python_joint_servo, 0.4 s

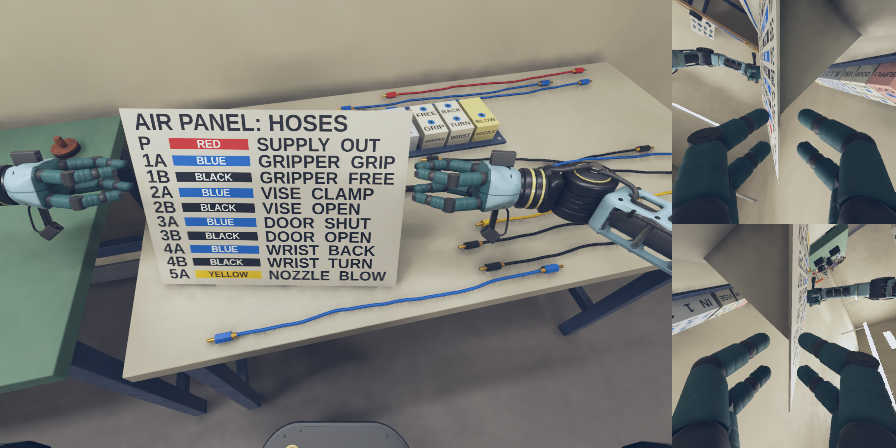R joints 42 67 -60 100 -18 48 19, 479 -135 173, 19 98 -11, -84 21 49, 25, tips 19 -21 131, 19 21 131, -19 21 131, -19 -21 131. L joints 66 73 -88 65 -2 87 7, 483 345 173, 17 -98 -10, 85 20 -49, 26, tips 19 21 131, 19 -21 131, -19 -21 131, -19 21 131. Torso joints 665. Base. Head 0 54. Camera 126 1 555, 58 0 -81, 0 -100 0
right.servo_j([0.734, 1.168, -1.045, 1.751, -0.308, 0.844, 0.340])
right.gripper.move(0.025)
right.move_thumb(0.019, -0.021, 0.131)
right.move_index(0.019, 0.021, 0.131)
right.move_middle(-0.019, 0.021, 0.131)
right.move_ring(-0.019, -0.021, 0.131)
left.servo_j([1.149, 1.275, -1.535, 1.133, -0.041, 1.512, 0.129])
left.gripper.move(0.026)
left.move_thumb(0.019, 0.021, 0.131)
left.move_index(0.019, -0.021, 0.131)
left.move_middle(-0.019, -0.021, 0.131)
left.move_ring(-0.019, 0.021, 0.131)
torso.move(0.665)
base.move(0.000, 0.000, 0.000)
head.move(0.001, 0.949)

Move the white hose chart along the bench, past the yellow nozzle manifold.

right.servo_j([0.772, 1.075, -1.086, 1.799, -0.385, 0.716, 0.398])
right.gripper.move(0.005)
right.move_thumb(0.019, -0.014, 0.130)
right.move_index(0.019, 0.012, 0.129)
right.move_middle(-0.019, 0.012, 0.129)
right.move_ring(-0.019, -0.012, 0.129)
left.servo_j([1.137, 1.305, -1.522, 1.343, -0.045, 1.332, 0.138])
left.gripper.move(0.015)
left.move_thumb(0.019, 0.017, 0.131)
left.move_index(0.019, -0.018, 0.131)
left.move_middle(-0.019, -0.018, 0.131)
left.move_ring(-0.019, 0.017, 0.131)
